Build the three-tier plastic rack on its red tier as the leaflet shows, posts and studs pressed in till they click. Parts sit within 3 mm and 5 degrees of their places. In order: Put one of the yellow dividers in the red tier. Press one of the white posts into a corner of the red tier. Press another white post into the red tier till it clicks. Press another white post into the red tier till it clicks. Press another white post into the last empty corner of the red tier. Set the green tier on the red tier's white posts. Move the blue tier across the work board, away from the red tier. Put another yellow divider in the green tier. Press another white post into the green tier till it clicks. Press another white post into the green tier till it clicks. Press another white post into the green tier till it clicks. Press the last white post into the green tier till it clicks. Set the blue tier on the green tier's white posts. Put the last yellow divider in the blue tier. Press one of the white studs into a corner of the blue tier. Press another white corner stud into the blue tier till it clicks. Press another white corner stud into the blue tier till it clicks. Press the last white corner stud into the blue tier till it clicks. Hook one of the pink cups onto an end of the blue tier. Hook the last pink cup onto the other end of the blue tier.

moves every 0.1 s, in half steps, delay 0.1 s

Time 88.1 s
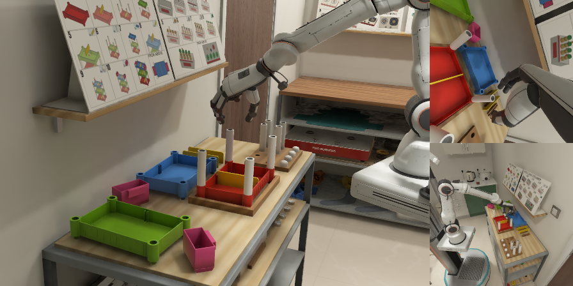C518 R521607653498591541400499497064t521525677i533612678m509610678r486558593l470556585e646502610

R499498509479498500500t500509500i500487500m500489500
R497498509477496499500t500508500i500493500m500494500
R497498509477496501500t500503500i500494500m500496500
R495500510475494500500t500499500i500498500
R495504512470494499500t500505499i500495499m500496499r500500499l500500499
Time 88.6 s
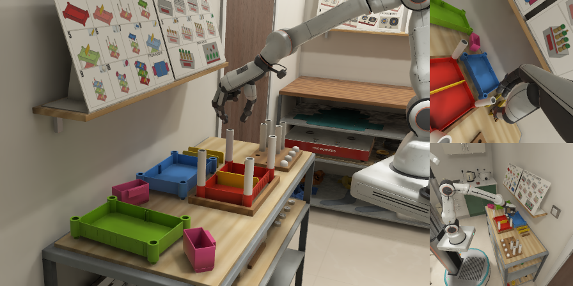C518 R520607654497597523400498494038t521537677i534597678m509596678r486558593l470556585e643502613

R492506513471494501500t500502500i500499500m500500499r500500501l500499500
R493508511475494502500m500501500l501500500
R496514508484496501500r500500501l501500500
R501522504
R504518501498500501500
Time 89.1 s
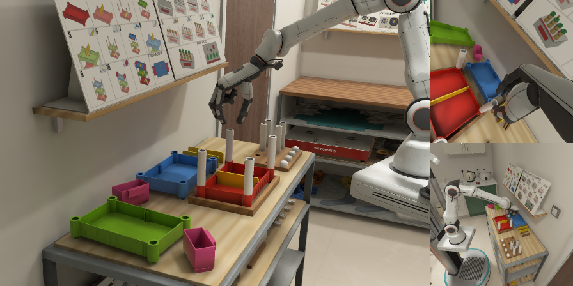C518 R518610656496600501401496488035t521538677i534594678m509595678r486557594l470555585e636505620

hold
hold
R502498499
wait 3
R502506499
R500518500
